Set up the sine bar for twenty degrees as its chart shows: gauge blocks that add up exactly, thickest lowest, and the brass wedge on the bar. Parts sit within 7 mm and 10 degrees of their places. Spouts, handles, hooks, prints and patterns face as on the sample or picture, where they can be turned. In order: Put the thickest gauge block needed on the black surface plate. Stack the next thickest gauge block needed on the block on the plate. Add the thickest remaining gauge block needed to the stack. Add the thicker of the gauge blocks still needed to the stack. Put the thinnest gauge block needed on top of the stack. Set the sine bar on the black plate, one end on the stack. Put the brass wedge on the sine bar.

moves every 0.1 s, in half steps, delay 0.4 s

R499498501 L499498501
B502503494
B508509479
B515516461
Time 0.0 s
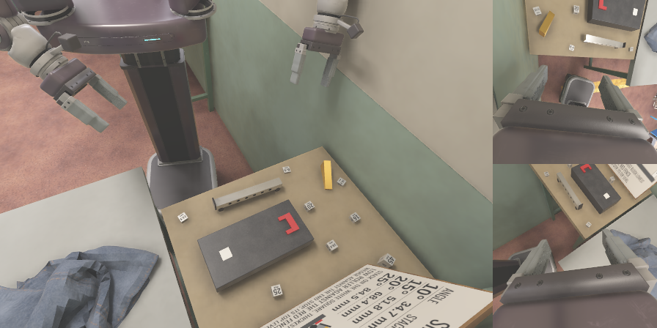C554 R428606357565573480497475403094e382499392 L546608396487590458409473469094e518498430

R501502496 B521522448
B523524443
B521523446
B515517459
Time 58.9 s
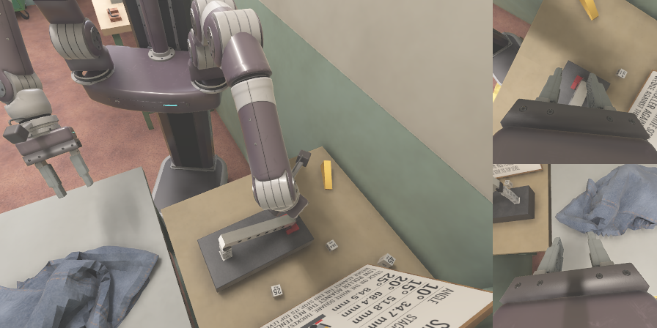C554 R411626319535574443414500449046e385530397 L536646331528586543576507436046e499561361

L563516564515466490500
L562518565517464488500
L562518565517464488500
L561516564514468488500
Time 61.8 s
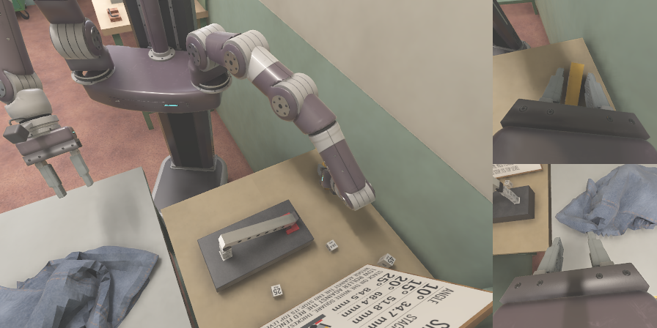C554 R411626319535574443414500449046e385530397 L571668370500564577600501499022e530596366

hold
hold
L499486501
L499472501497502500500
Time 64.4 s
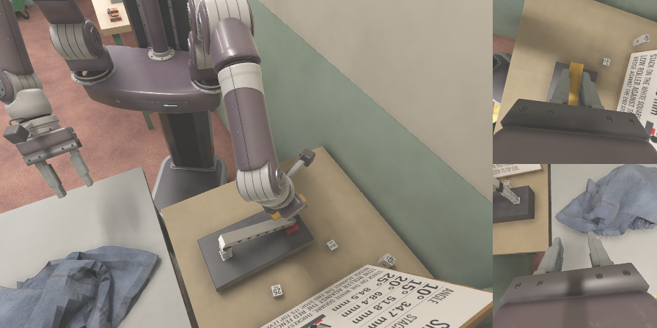C554 R411626319535574443414500449046e385530397 L533637320544586526549502413022e491555363

hold
hold
L499500504
L500506503
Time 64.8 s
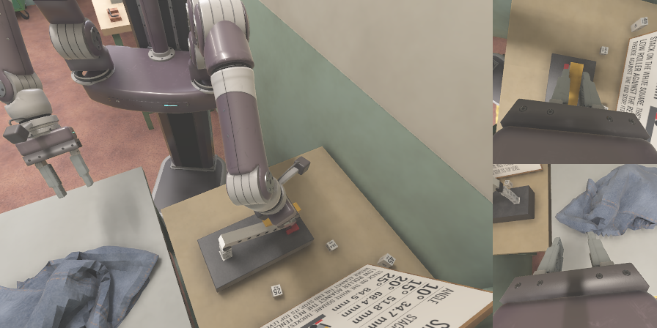C554 R411626319535574443414500449046e385530397 L531640317544587523545501411022e491556362

L503514506
L504520507497500500500
L504522510
L503518508
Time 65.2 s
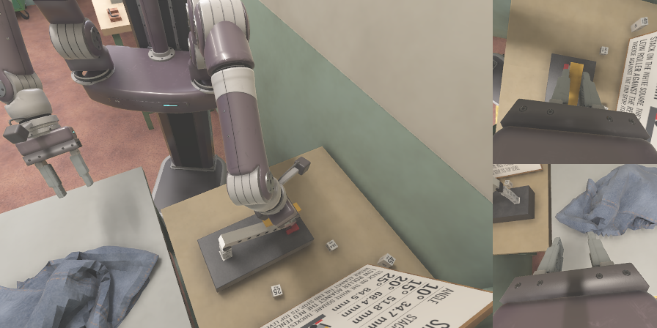C554 R411626319535574443414500449046e385530397 L531640318544587523545501411022e491557362

L501510504
L500508503500500500524
hold
hold
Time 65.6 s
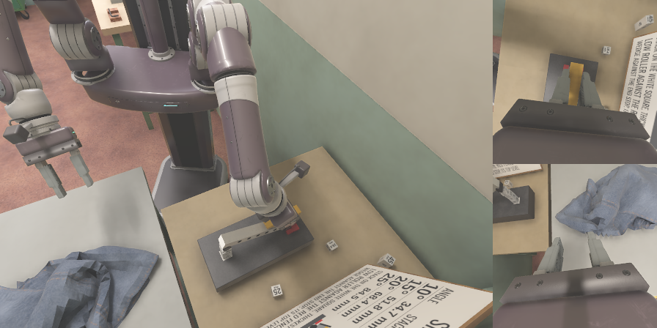C554 R411626319535574443414500449046e385530397 L532645319544587522545500411022e492558361

hold
hold
hold
L497488503
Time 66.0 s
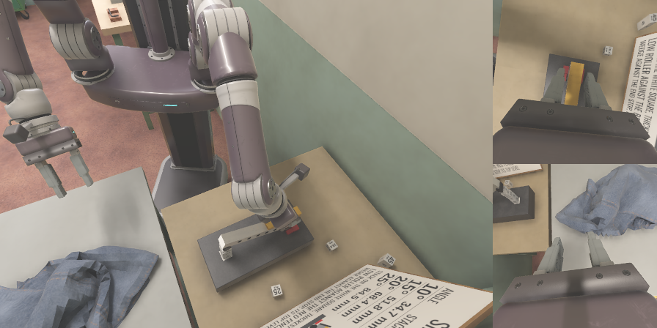C554 R411626319535574443414500449046e385530397 L533647319544587523545500411046e492559361

L493474502
L486454506
L479436513500500500524
L468424530
L460424547
L460432556501500499500
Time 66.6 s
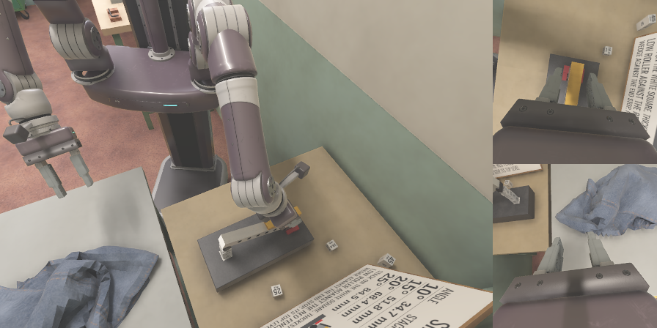C554 R411626319535574443414500449046e385530397 L532644319544587523545500411046e491556363

L466446550
L475462537
L485476524
L492488511
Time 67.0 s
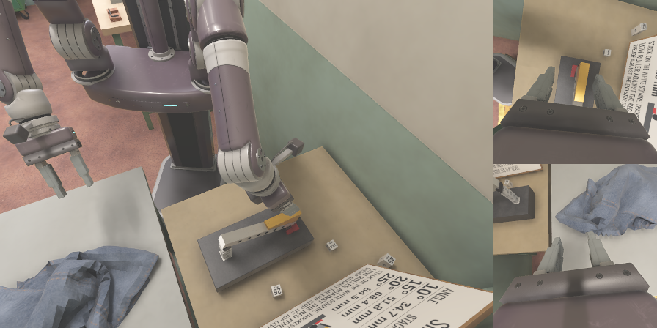C554 R411626319535574443414500449046e385530397 L525629326544587522545500411070e486544373

hold
hold
hold
hold
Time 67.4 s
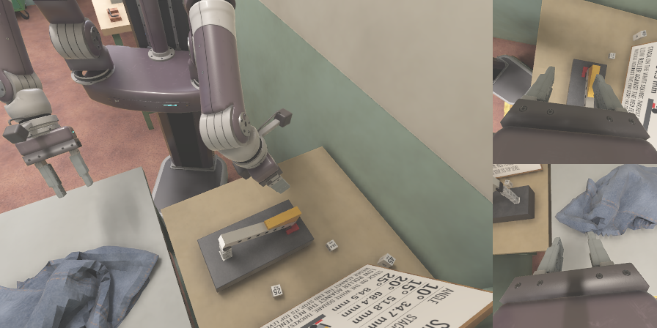C554 R411626319535574443414500449046e386530397 L521623333545587522545500411070e484539378

hold
hold
hold
hold
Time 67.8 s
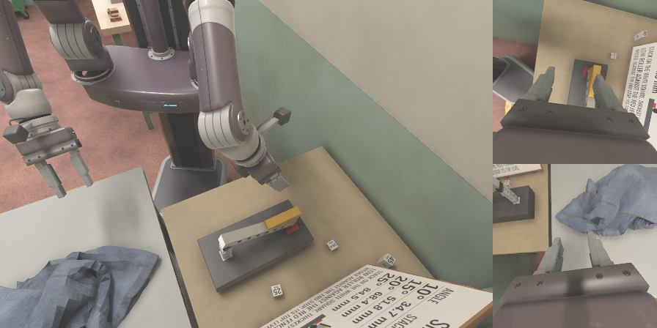C554 R411626319535574443414500449046e385530397 L520622333545587523545500411070e484539378

hold
hold
hold
hold
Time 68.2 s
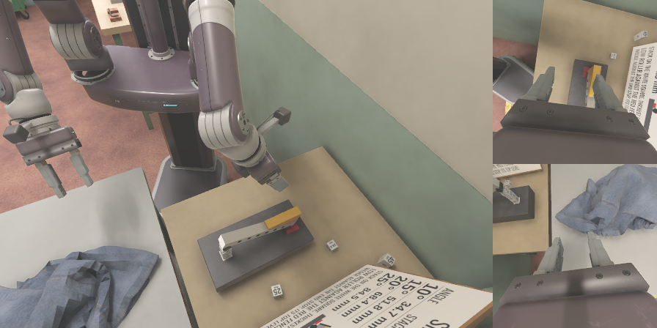C554 R411626319535574443414500449046e385530397 L520622333545587523545500411070e484539378

done
